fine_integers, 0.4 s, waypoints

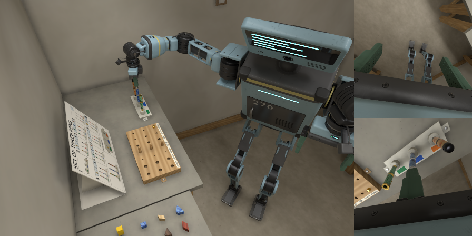R 213 -733 170, 1 -1 -100, -85 -53 -1, 0. L 482 197 411, 0 -1 -100, 0 -100 1, 110. Base. Camera 1069 91 988, -61 -40 -68, -53 85 -2
21346,-73287,17002,-27485,15186,-242,0,48249,19734,41127,31349,10,-16,11000,0,0,0

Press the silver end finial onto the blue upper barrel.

21855,-73577,16813,-27453,15275,-30,37,48299,19337,41253,31410,27,6,11000,-2,-57,1
